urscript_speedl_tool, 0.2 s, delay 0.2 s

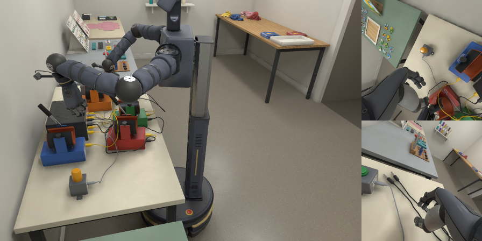R -475 822 1810, -10 100 1, 14 1 99, 26, tips 15 26 124, 24 67 125, 6 67 125, -10 40 66, -21 39 60. L -411 578 1032, 23 74 63, -15 -61 78, 29, tips 15 -25 124, 23 -68 126, 6 -69 125, -10 -40 66, -22 -39 59. Base. Camera 1711, 2 52 85, 100 -4 0

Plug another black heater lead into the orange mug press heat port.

speedl(in_tool([0.180, 0.134, 0.045, -0.05, 0.03, 0.60]), a=5) # right
rq_move(185) # right
set_thumb([0.000, 0.000, 0.000]) # right
set_index([0.000, 0.000, 0.000]) # right
set_middle([0.000, 0.000, 0.000]) # right
set_ring([0.000, 0.000, 0.000]) # right
set_little([0.000, 0.000, 0.000]) # right
speedl(in_tool([0.000, 0.000, 0.000, 0.00, 0.00, 0.00]), a=5) # left
rq_move(178) # left
set_thumb([0.000, 0.000, 0.000]) # left
set_index([0.000, 0.000, 0.000]) # left
set_middle([0.000, 0.000, 0.000]) # left
set_ring([0.000, 0.000, 0.000]) # left
set_little([0.000, 0.000, 0.000]) # left
set_base([0.000, 0.000, 0.00])
